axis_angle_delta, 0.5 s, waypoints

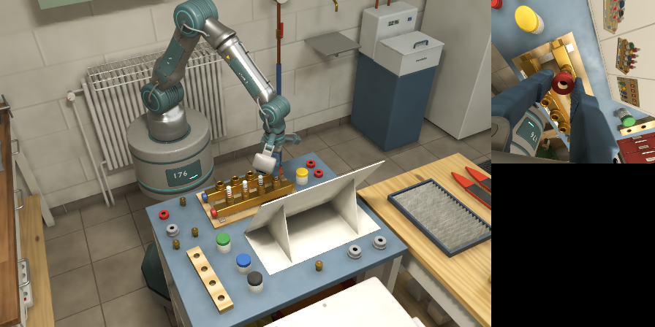R 490 238 1003, 0 0 -100, 78 -63 0, 34. Base. Camera 1512 -313 1973, -72 31 -63, 43 90 -5

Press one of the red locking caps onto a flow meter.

position: 0.0 0.1 -4.0; rotation: 0.88 -0.41 0.23 0.1; gripper: 2.4
base: 0.0 0.0 0.0
